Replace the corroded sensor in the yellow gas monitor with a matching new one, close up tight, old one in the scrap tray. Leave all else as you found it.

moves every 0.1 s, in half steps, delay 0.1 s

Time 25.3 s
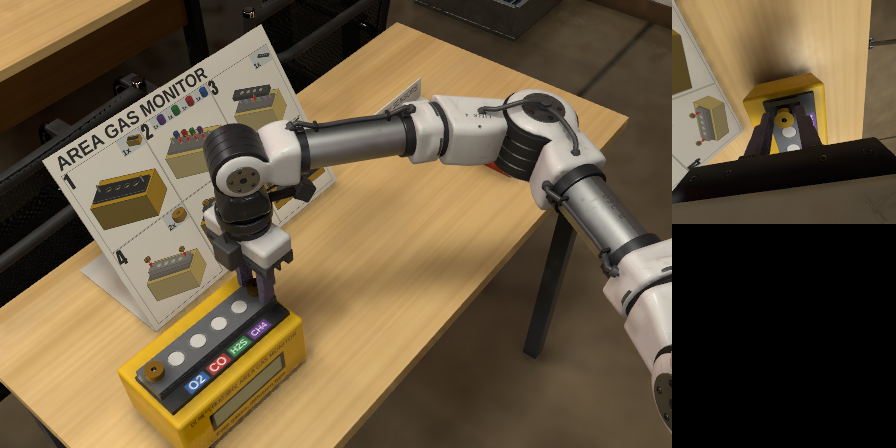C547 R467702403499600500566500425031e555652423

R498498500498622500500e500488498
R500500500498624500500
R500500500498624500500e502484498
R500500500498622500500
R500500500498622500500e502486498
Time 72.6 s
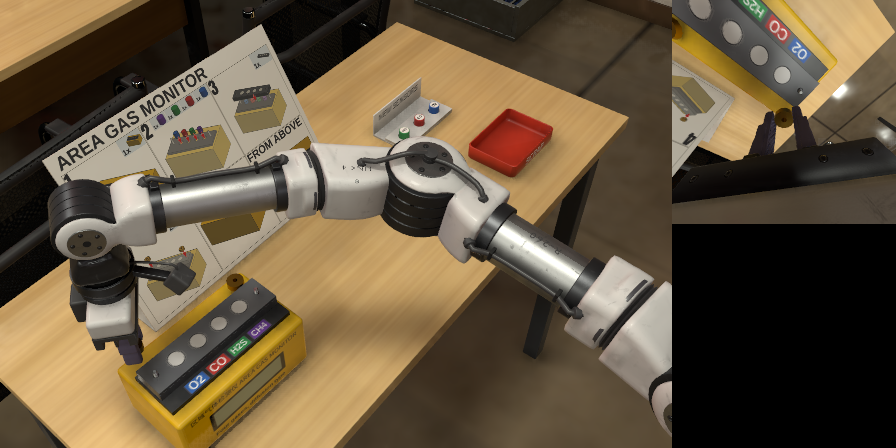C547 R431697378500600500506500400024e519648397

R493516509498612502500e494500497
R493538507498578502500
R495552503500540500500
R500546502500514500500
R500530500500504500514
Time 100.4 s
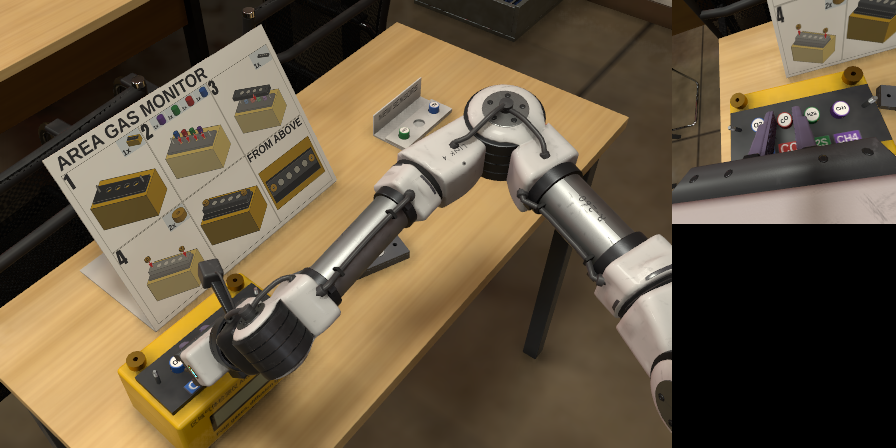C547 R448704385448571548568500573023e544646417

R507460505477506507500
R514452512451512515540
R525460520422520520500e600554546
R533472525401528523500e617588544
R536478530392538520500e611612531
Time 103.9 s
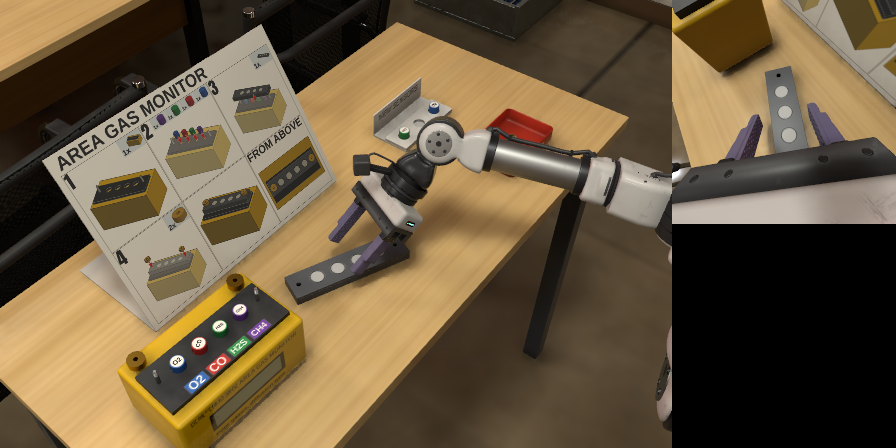C547 R496724435438572468454500589063e615687419

R500530500e498508498
R502528500
R502522500
R500514500
hold
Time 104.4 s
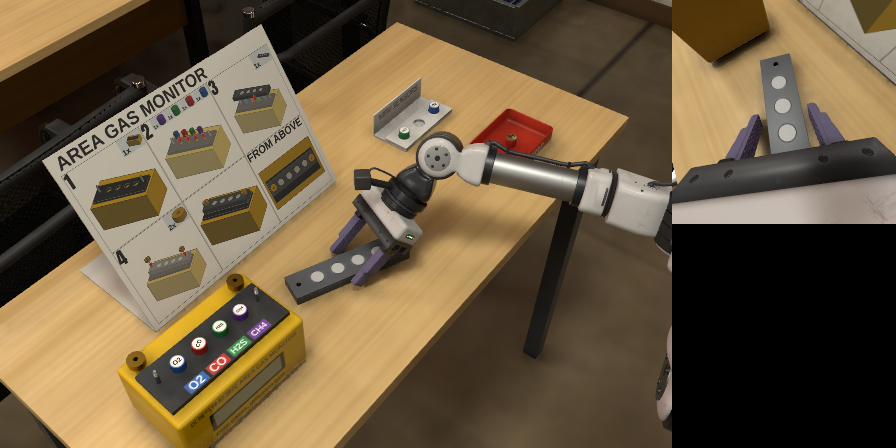C547 R496731435438572468454500589063e615690418

hold
R500498500500500498460
R500500500500500498460
R500500500500500500460
hold
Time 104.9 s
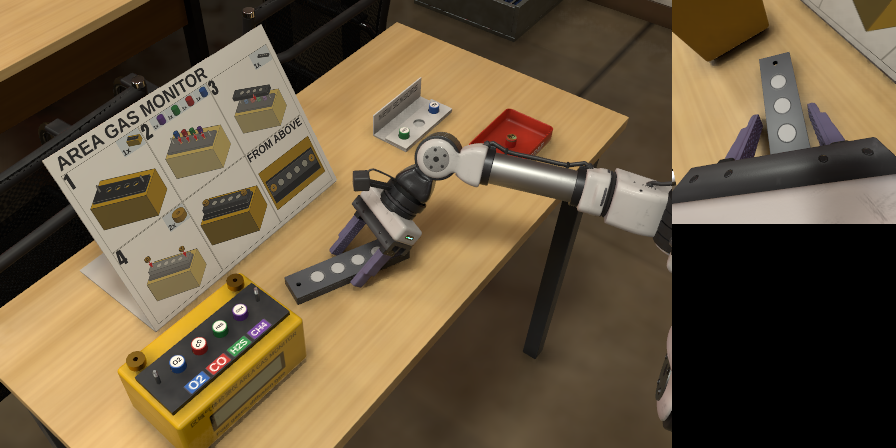C547 R496731435439572468454500589063e615690418

R500500500500500500460
R500500500500500500490
R500500500500500500490
R500500500500500500490
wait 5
R498482498
R495460493500498500500
R484428483500494500500
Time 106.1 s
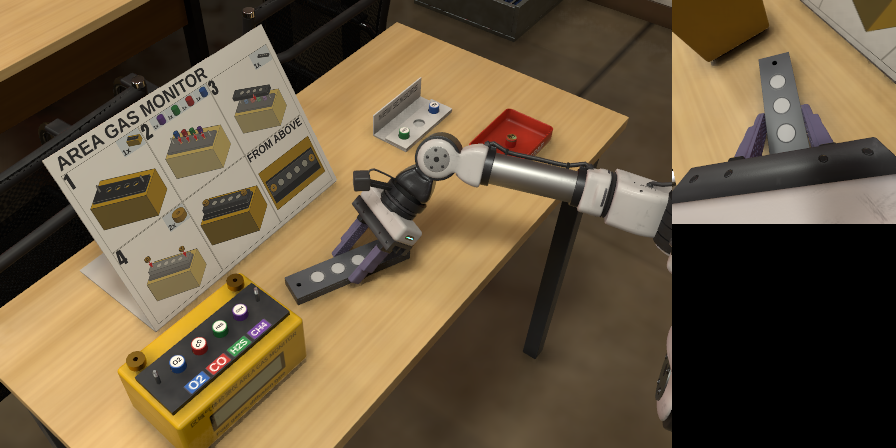C547 R496730435438572468454500589047e615690418

R472404469500490500500e476448525
R464386460500486498500e467432529
R462378456500486500500e464432527
R459380451500486500500
R452388446500484500500
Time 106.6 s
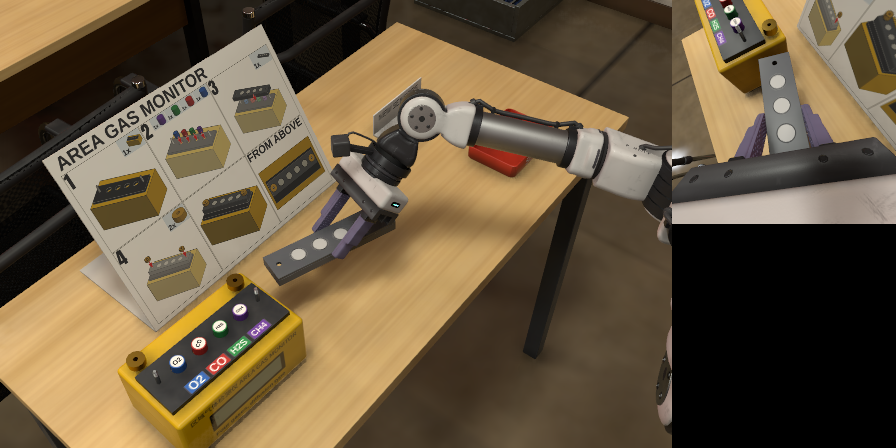C547 R489705427442573463446500584047e609676424

R439404434500484500500
R427426422498484502500e425454515
R419460411500484502500e420470510
R411492406500486502500e412488505
R411522406500486502500e407500500
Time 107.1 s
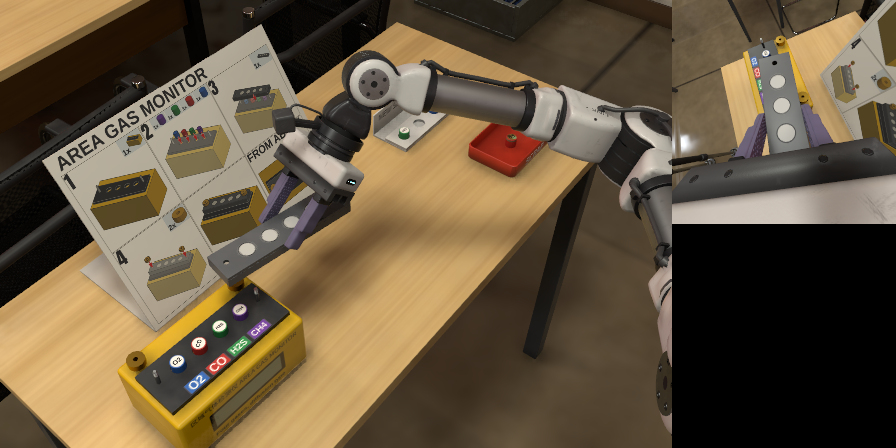C547 R473684409448573455435500576047e591663428

R415540410498486502500e412512495
R425552420498488502500e423524490
R439556436500490502500e437528488
R465554462e465524493
R488546488
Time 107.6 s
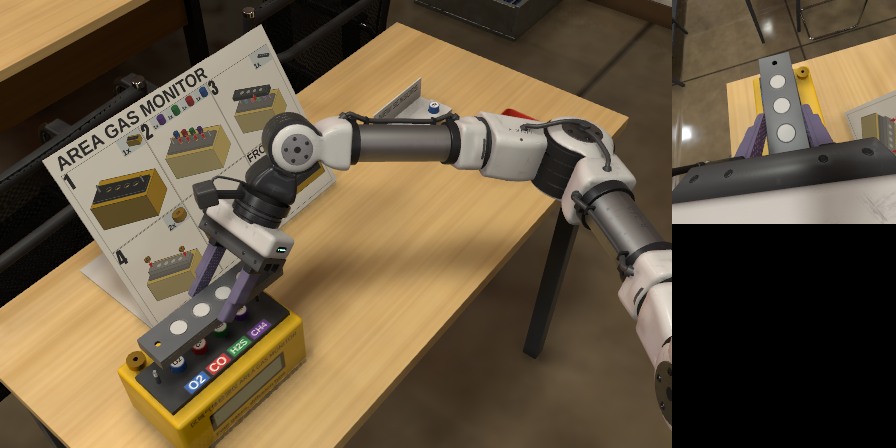C547 R453693387453572449426500568047e569667426

R500524502
hold
hold
hold
hold
hold
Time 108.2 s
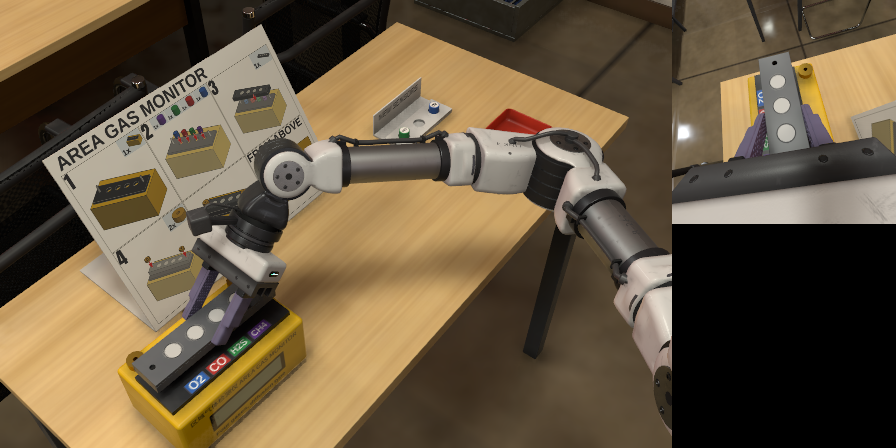C547 R451700385453572449426500567047e568670426

hold
hold
R502498500
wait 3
R498506500
R498512502
R498516502
R500514500
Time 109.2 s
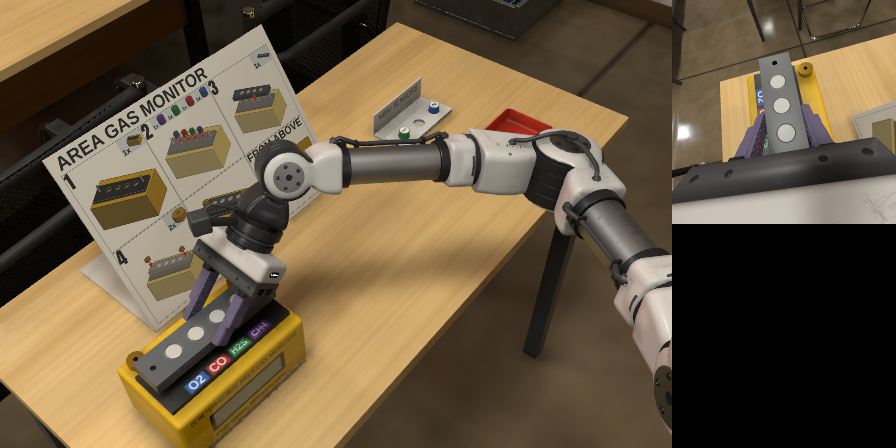C547 R451701385453572449426500567047e568670426

hold
R500502500
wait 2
R502500500
hold
R500504500500498500500
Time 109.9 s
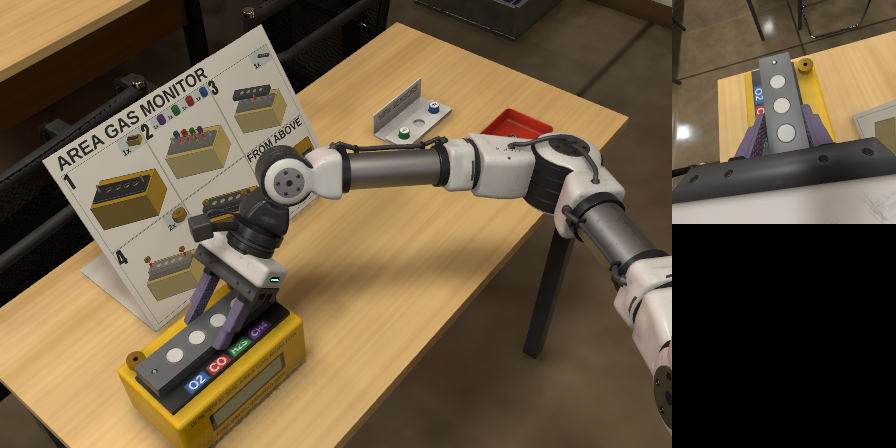C547 R451703385453572449426500567047e568672426

R500506500
R500510500
R500510500
R500508500
hold
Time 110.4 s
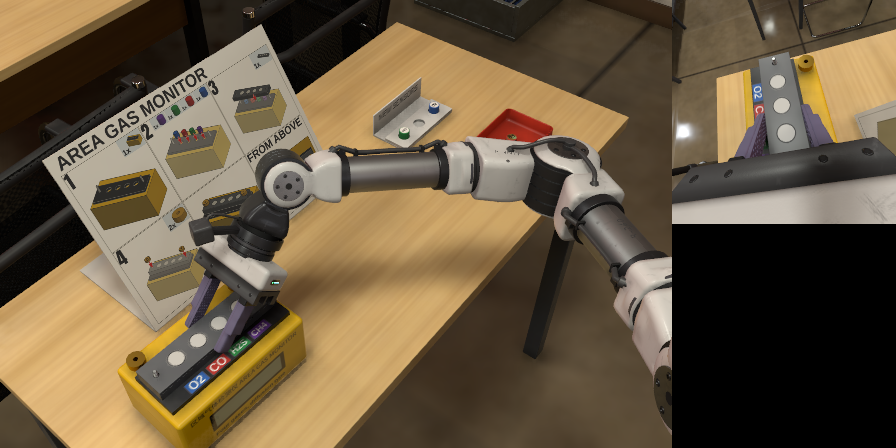C547 R451704385454572448425500567047e568673426

hold
R500504500500500500515
R500504500500500500513
hold
hold
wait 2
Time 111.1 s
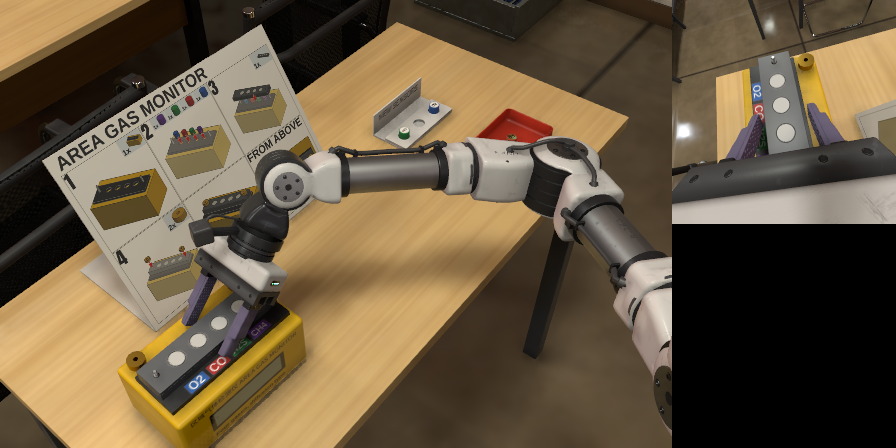C547 R451705385454572448426500567062e568673426

R500490500
R500474500
R503460509516486502478
R509450524543458509500e476434500
R512454542565432510500e462418496
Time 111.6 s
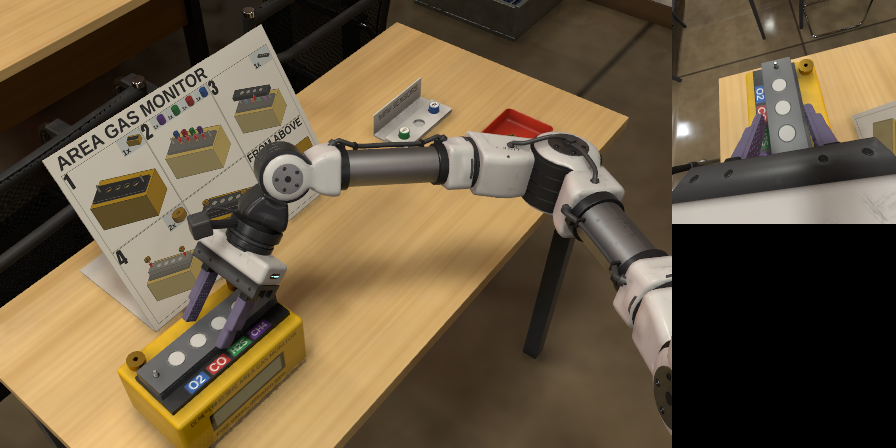C547 R452700386455574449423497564047e567670426

R514466557574414507500e457418489
R517486559573404501500e452436485
R521500564568400494500e454442481
R520514566561398487500e455452479
R520528566556394480500e453470479
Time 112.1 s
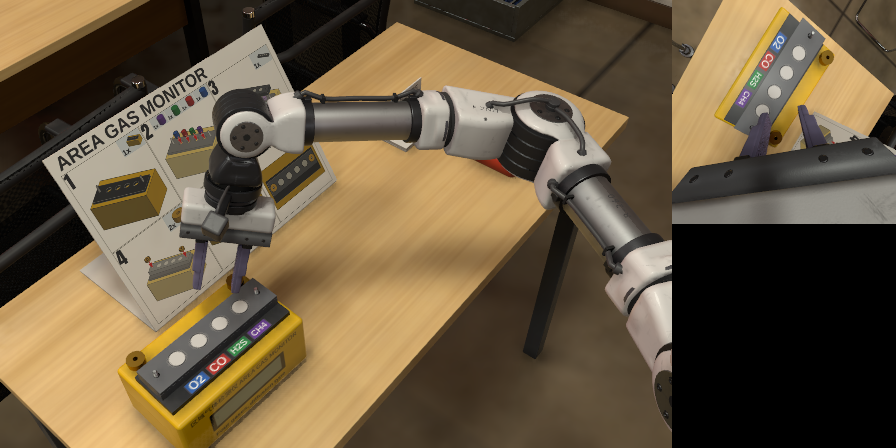C547 R456694400480595476404475484038e556652423

R515534551541412480500e462480482
R510540530524448486500e477498490
R504532513511478494500
R501516504
hold
